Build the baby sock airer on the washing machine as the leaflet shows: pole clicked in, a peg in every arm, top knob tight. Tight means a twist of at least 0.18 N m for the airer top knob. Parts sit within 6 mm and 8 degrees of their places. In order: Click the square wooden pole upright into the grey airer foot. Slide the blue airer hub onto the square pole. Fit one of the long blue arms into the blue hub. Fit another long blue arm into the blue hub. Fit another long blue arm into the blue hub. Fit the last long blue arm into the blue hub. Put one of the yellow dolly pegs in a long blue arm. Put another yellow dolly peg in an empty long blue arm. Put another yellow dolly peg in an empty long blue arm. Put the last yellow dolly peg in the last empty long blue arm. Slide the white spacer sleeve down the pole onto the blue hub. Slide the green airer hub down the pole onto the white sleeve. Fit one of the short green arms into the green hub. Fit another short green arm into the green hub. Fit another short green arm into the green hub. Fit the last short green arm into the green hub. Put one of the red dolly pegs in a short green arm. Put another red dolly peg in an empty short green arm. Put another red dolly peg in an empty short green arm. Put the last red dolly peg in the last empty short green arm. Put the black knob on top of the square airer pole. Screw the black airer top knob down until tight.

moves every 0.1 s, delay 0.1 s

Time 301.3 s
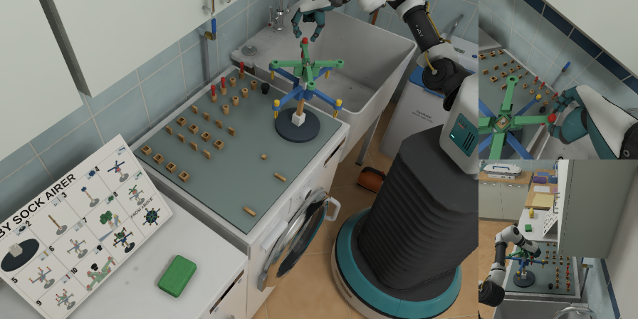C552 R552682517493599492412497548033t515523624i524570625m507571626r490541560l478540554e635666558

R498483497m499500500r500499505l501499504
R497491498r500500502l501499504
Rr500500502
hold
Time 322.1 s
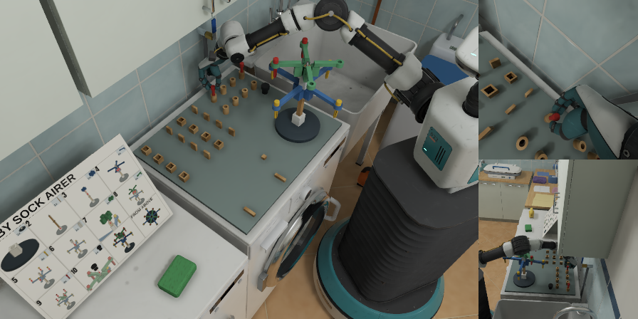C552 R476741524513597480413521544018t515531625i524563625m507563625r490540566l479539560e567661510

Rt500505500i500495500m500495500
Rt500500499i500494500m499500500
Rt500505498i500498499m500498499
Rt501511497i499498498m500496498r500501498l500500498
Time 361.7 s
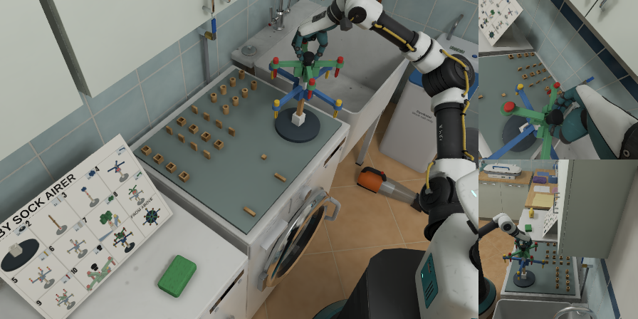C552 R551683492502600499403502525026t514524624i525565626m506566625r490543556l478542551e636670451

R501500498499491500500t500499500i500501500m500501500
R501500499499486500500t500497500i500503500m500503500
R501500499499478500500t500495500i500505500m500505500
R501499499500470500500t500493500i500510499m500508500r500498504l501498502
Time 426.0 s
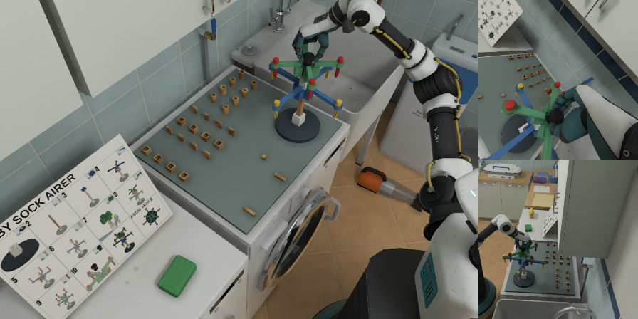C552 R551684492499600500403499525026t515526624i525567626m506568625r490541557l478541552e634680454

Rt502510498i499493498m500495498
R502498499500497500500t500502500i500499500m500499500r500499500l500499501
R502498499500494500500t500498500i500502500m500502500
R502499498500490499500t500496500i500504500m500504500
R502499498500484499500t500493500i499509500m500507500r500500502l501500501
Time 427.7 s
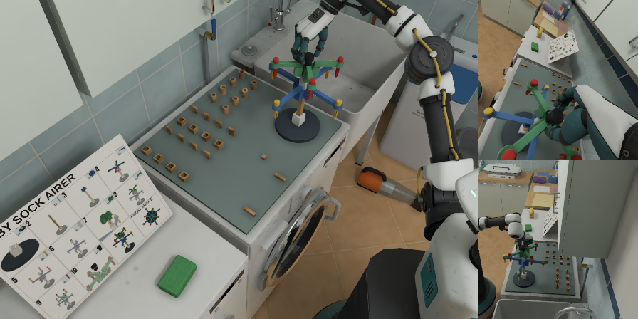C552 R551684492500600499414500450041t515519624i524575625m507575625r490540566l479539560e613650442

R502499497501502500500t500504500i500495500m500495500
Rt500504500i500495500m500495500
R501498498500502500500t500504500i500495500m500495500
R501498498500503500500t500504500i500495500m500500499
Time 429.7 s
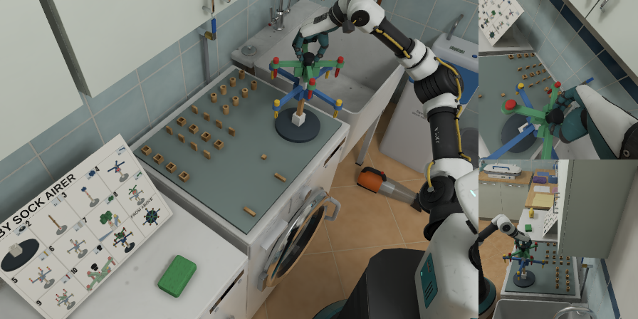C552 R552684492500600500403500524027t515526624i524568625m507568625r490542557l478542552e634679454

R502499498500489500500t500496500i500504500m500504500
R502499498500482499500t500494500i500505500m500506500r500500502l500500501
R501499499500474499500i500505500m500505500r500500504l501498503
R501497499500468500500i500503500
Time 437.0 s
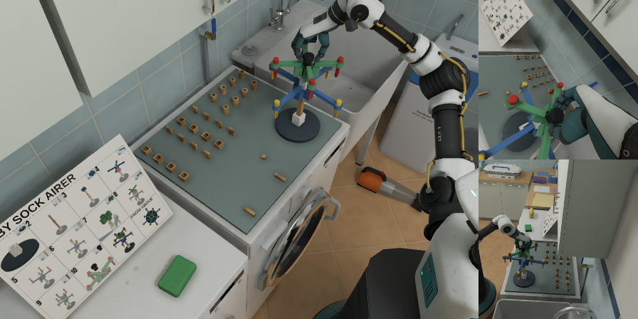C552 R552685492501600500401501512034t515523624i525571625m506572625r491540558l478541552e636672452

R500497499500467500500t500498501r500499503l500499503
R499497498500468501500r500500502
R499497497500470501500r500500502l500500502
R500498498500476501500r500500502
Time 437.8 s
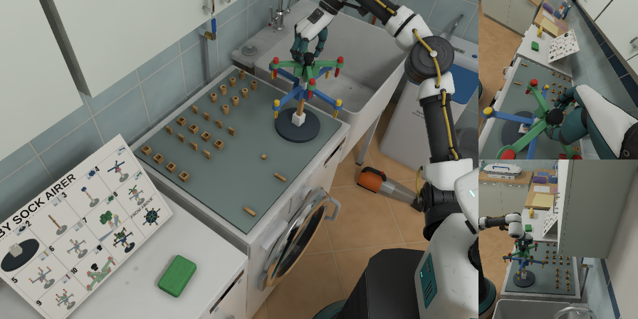C552 R551684492500600500414500449042t515519625i524575625m506575625r490539565l478540558e614650442

Rt500506500i500496500m500495500
R501500498500501500500
R501499498500502500500t500505500i500496500m500495500
Rt500505500i500496500m500495500
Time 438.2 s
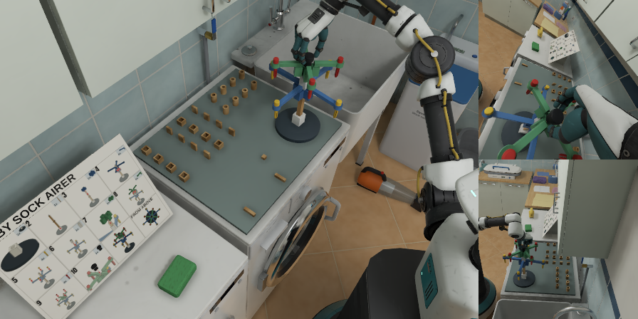C552 R552684492500600500414500449034t515523625i524572625m506571625r491540566l479539560e614650442

R502498497500502500500t500505500i500496500m500495500
R501499497501502500500t499500500i500496500m501500500
R501499497501503500500t500503499i500501500m500499499
R502499498500504500500t501510497i500498499m500496498r500500499l500500499
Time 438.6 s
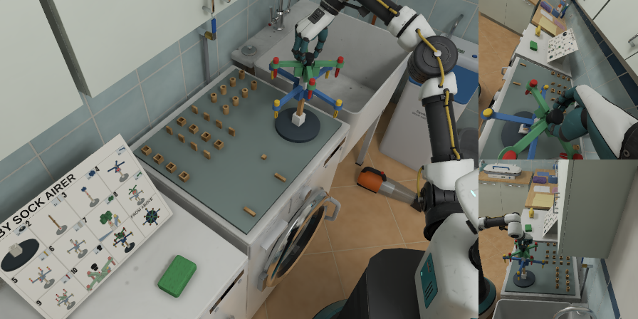C552 R551684492500600500412500452029t515524625i524568625m506569626r491540566l479539560e616650443

R502499498500507500500t502516496i499495499m500492498r500500497l500500497
R502499498500516500500t502517496i499493499m500492498l501500497
R502499498500525500500t501513497i499495499r500500497
R502499498500529500500i499494499r499500497l501501497
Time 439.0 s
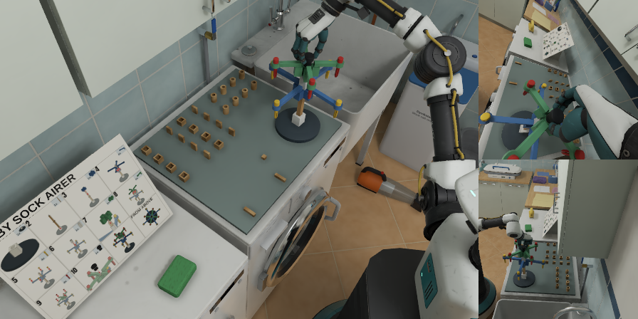C552 R552684492501600500407501463027t515527624i524568625m506568625r491540564l479539557e623652444

R502499498500531500500t502515496i499493498m500491497
R501499498501533500500t503517496i499492498m499490497r500500497l500500498
R501499498501533500500r500501497l500500498
R500498498500523500500t503517495m500489496l500500498
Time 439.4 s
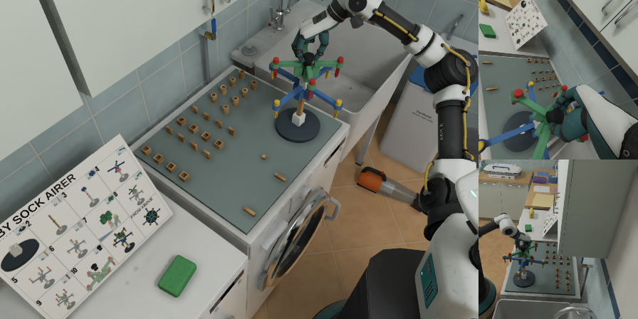C552 R552684492500600500400500504027t514527624i524568625m506569626r490540560l479540554e636668451

Rr500501498l500501498
Rt502514496i499493498m500491497r500501498
Rt502512497i499495499m499493498l500501499
Rr499501499l500501499
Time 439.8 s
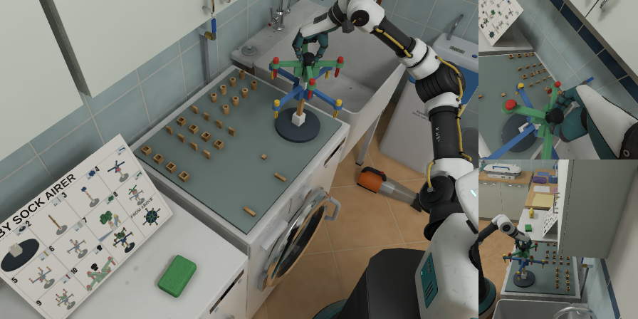C552 R552684492500600500403500525027t515527624i524568625m506568625r490541557l479540552e635678454

Rr499501499
Rr500501499
R501498499
R500498499
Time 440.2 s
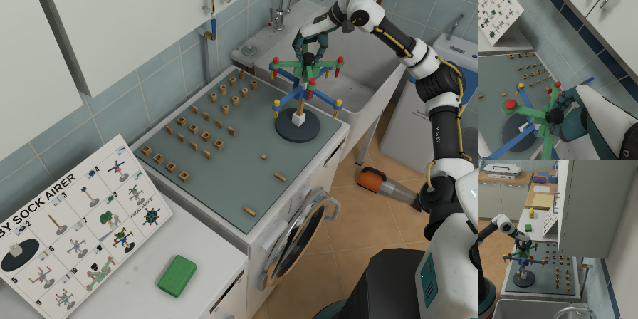C552 R552684491500600500403500524027t515527624i523568625m505568626r490542556l478541551e635678454

hold
hold
R501498499501498500500t501510498i500496499m500494498
R501498499501496500500t500504499i500498499m500498499
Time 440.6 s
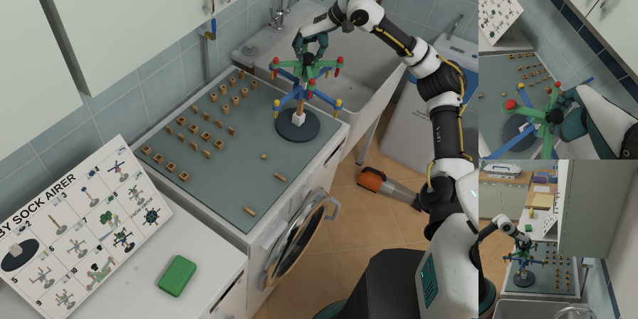C552 R551684492500600500403500524027t516527624i523568625m505568626r490543556l478541551e635677453

R501499499500491500500t500499500i500501500m500501500
R501499499500486500500t500497500i500503500m500503500
R502499499500478500500t499496500i500505500m500505500
R501499498500471500500t499493500i500507500m500507500r500498503l501498502
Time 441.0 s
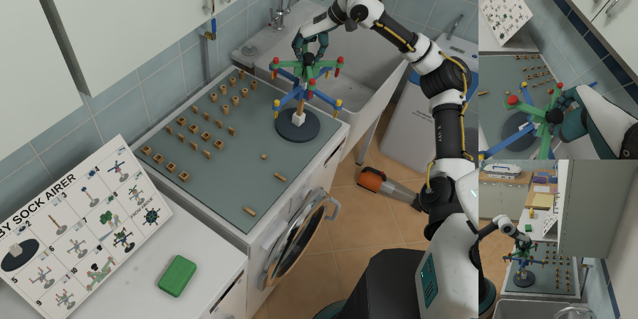C552 R552684492501600500401501512031t516525625i524570625m505570626r490543556l478541551e636671452

R501497498500468500500t499495500i500505500m501504500r500498506l500498505
R500497498500468501500i500501500r500498506l500498505
R499497498500470501500r500500503
R499498498500474501500r500500502l501500502
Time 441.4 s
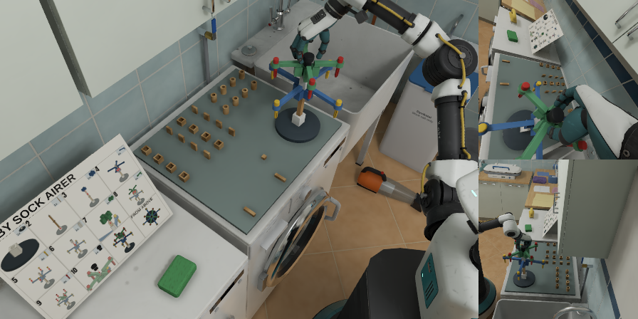C552 R552685492501600500404501471042t515519625i524576625m506575626r490540561l478539555e626654445

R499498497500484501500i500499500r500500502l501500502
R501498497
Rr500500502l500500502
Rr500500502
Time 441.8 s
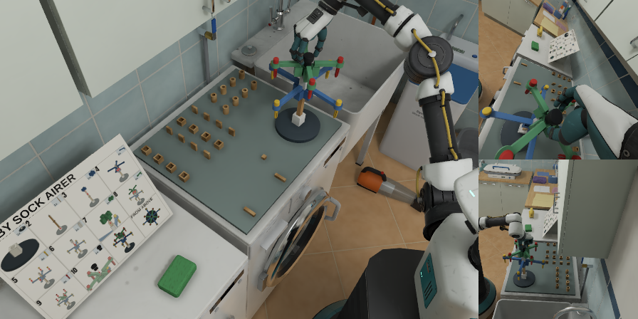C552 R551684492500600500414500449042t515518625i524575625m506575626r490540564l479539558e613650442

hold
hold
hold
R501499497
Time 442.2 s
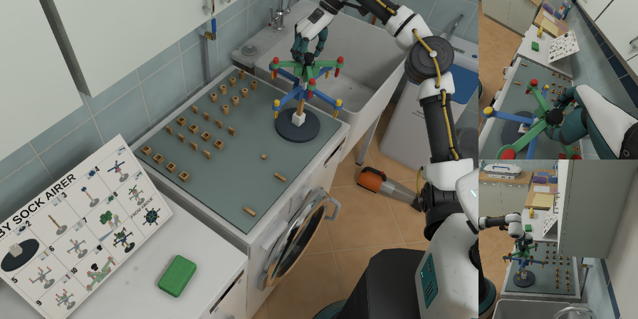C552 R551684492500600500414500449042t515518625i524575625m506575626r490540566l479539559e613650442

R502499496
hold
hold
R501499498
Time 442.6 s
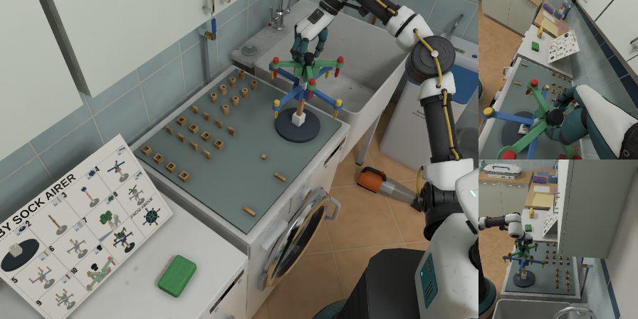C552 R551684492500600500414500449042t515518625i524575625m506575626r490540566l479539559e614650442

Rt500503500i500498500m500497500
Rt500506500i500495500m500495500
R502499498500501500500m500494500
R502499498500502500500t500505500i500495500m500494500
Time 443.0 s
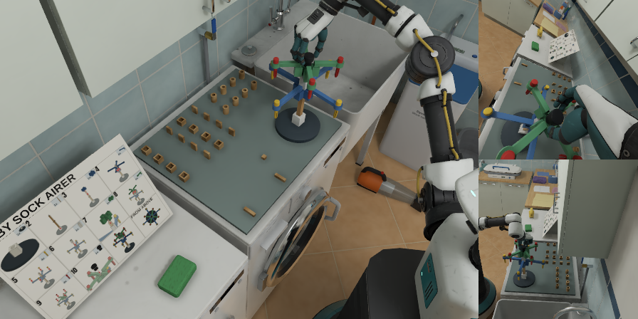C552 R551684492500600500414500449037t515521625i524572625m506573626r490540566l479539559e614650442

R502499498500502500500t500502500i500496500m500494500
R501498498500502500500t500499500i500496500m500494500
R501498498500502500500t500503499i500499500m500498499
R502499498500504500500t501511498i499498499m500496498r500500499l500500499
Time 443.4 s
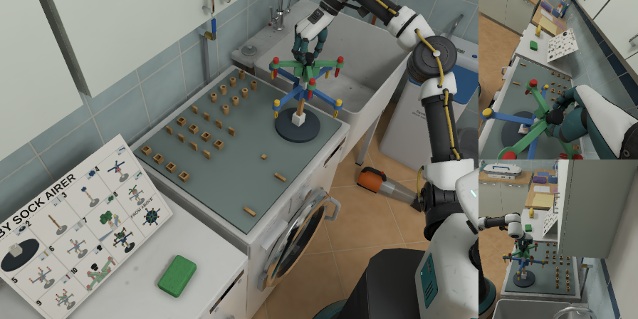C552 R551684492500600500412500452030t515523625i524568625m507567626r490540566l479539559e615650442

R503499498500506500500t501518496i499495499m499494497r500500497l501500497
R503499498500514500500t502519495i499493498m499492497
R502499498501523500500i499491498m499490496r500500497l501501497
R502499498501529500500r500500497
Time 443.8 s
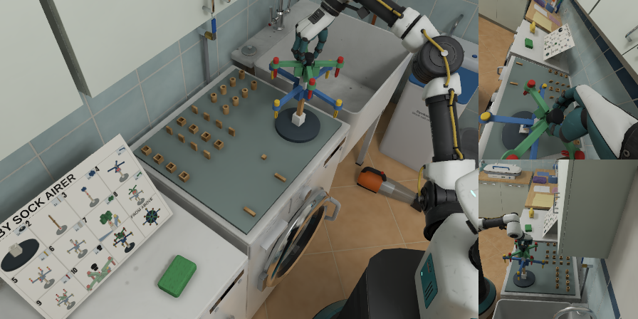C552 R551685492501600499408501461027t515526624i524568625m506568626r490540563l479539557e621651444

R501499498501531500500l500500498
R501499498500533500500r500500497l500500498
R501499498500534500500
R500498498500525500500r500501497l500501498
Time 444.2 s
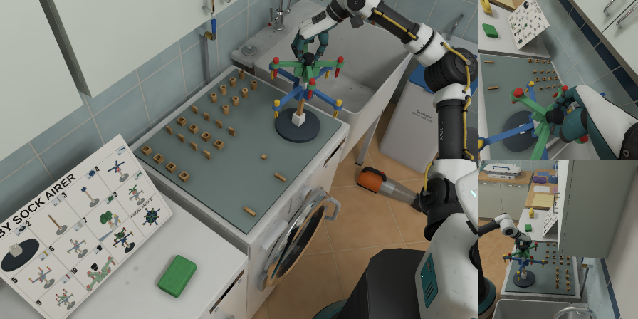C552 R552685492501600500400501502026t515527624i524568625m506568625r491540560l479539554e635667450

R500498498501512500500
hold
Rr499501499l500501499
hold
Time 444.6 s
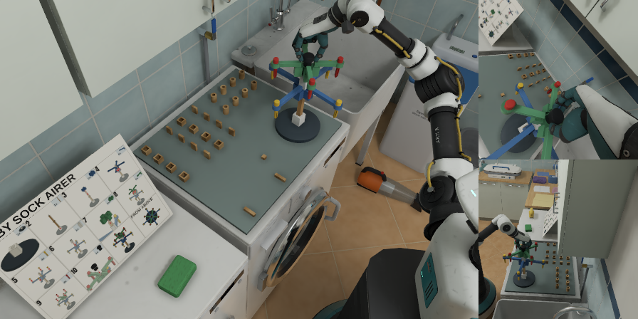C552 R551685492500600500403500524026t515526624i524567625m505567625r491541557l479540552e635679454

hold
Rr500501499l500501499
R501497499
hold
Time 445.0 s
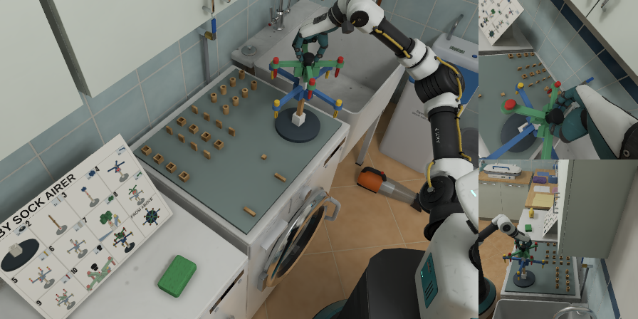C552 R551685492500600500403500524026t515526624i524567625m505567625r490542556l478542551e635678454

hold
R501497498500498500500t502516496m501492497r500501500
R501497498500496500500t501507499i499496499m500496499
R501498498500492500500t500499500i500501500m500501500r500499500
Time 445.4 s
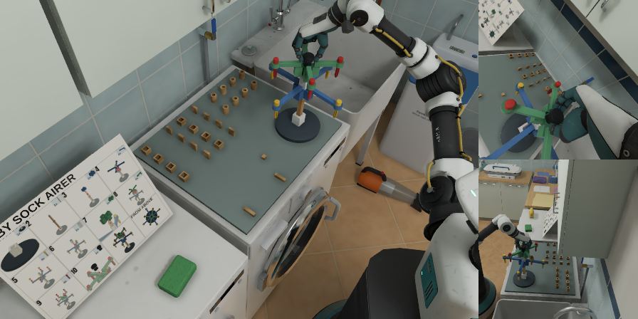C552 R551685492500600500403500523026t515526624i524567625m506567625r490543556l478542551e635677453

R501498498500486500500t499498500i500503500m499503500r500499500
R502499499500478500500t499496500i500505500m500505500
R502498499500470500500t499494500i500506500m500507500r500499502l500499501
R501498499500467500500t500495500m501505500r500499506l501498505
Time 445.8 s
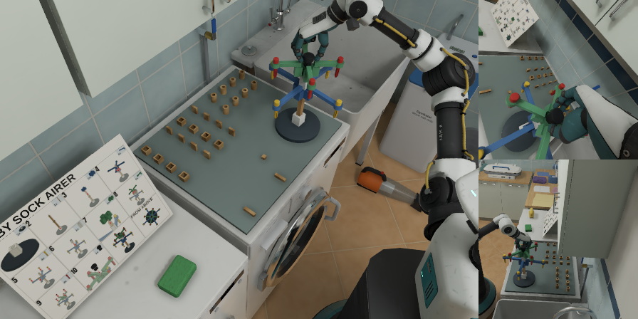C552 R552685492501600500400501504033t515523625i524571625m505570625r490542556l478542551e635667450

R500497498500468501500i500502500r500499505l500498504
R499498498500470501500t501500500l501498504
R499498497500475501500r500500502l501498503
R500498497500485501500r500500502l501499503
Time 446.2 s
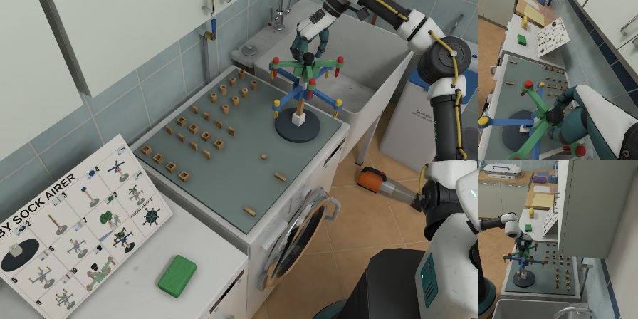C552 R552684492501600500408501461042t515519625i524575625m506575625r490541561l478540555e621651444

R501498497r500500502
Rr500500502
Rr500500502l500500501
R502499497500500500500r500500502
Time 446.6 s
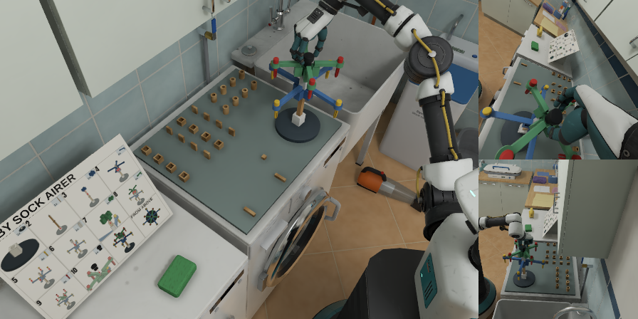C552 R551684492500600500414500449041t515519625i524575625m506575625r490541564l479538558e613650442

Rl500501501
Rt500505500i500495500m500495500
R502499497500501500500
Rt500505500i500495500m500495500
R502498497500502500500t500505500i500495500m500495500
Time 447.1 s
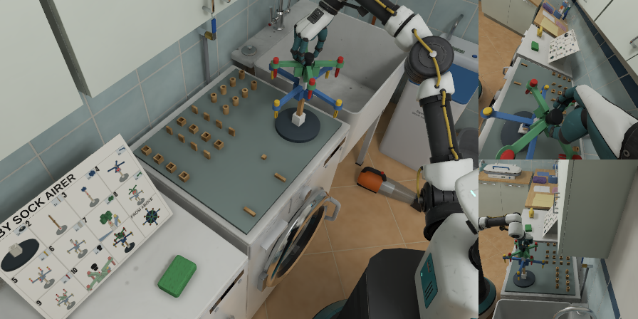C552 R551684492500600500414500450034t515523625i524571625m506571625r490541566l479539559e613650442

Rt500499500i500495500m500495500
R501499498500502500500t500499500i500499500m500495500
R501499498500503500500t500507499i499498499m500498499
R502499498500505500500t501515497i499495499m500497498r500500498l500500498
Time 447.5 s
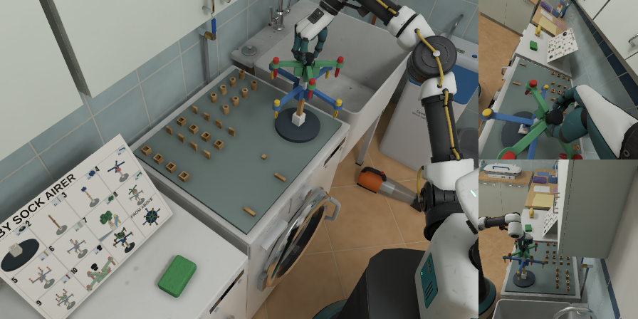C552 R551684492500600500412500452030t515523625i524567626m506567626r490541566l479539559e615650442

R503499498500509500500t502521495i499492498m500494497r500500497
R503499498500518500500t502519495m500492497l501500497
R502499498500526500500t503518495i499490497m499490497r500500497
R501499498501531500500r500500497l501501498
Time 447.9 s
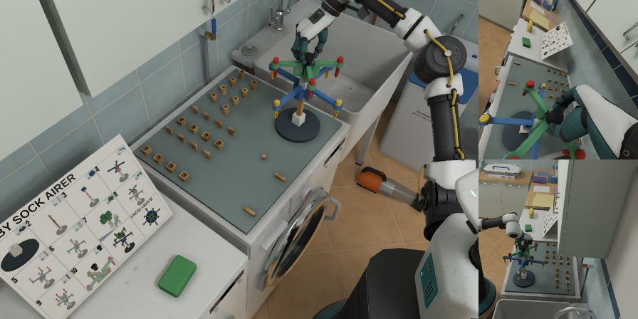C552 R552684492501600499407501464026t514526624i524567626m507568625r490541563l479539557e623652444

R501499498501532500500l500500498
R501499498501533500500r500500497l500500498
R500499498500531500500
R500498498500519500500r499501497l500501498
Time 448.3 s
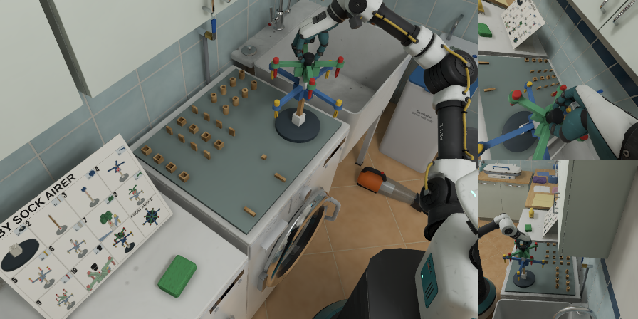C552 R552684492500600500400500507026t514527624i524567625m506568625r491540560l479540554e636669451

hold
R501498498501501500500
Rt503518495m500491497r500501498l500501498
hold
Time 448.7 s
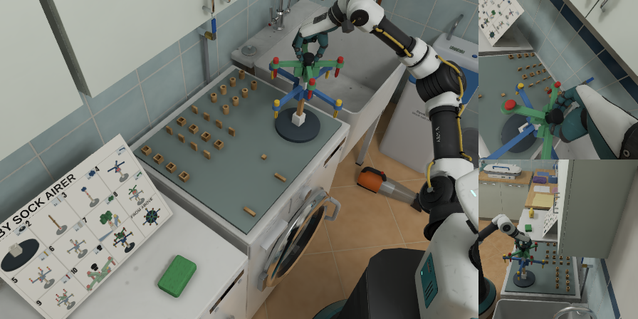C552 R551684492500600500403500524026t514526624i524567625m506567625r490541558l479541552e635678454

Rt503516496i498491498m500492497r500501499
R501498498500499500500t501507499i499496500m500496499l500500501
R501498498500497500500t500499500i500501500m500501500r500499501
R501499498500493500500t500498500i500503500m500503500
